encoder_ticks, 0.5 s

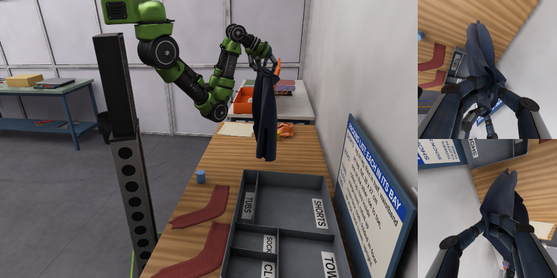R joints -27 35 126 -40 -104 -148, 591 -62 577, 43 7 -90, -80 50 -34, 0, tips 0 -9 146, 12 10 147, -12 7 147. L joints -13 36 127 5 -103 -157, 591 54 577, 24 -37 -90, 97 1 26, 0, tips 0 11 144, 12 -7 145, -12 -4 146. Torso joints 787. Base. Camera 85 -1268 849, 15 89 -42, 98 -18 -5
1743,2449,3481,1598,866,360,0,0,-9,146,12,10,147,-12,7,147,1904,2454,3488,2110,871,263,0,0,11,144,12,-7,145,-12,-4,146,787,0,0,2048

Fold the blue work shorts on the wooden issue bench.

1741,2450,3477,1596,868,361,0,0,18,130,12,-11,137,-12,-14,136,1909,2452,3489,2115,876,262,0,0,-10,132,12,9,138,-12,14,136,787,-77,-83,1866
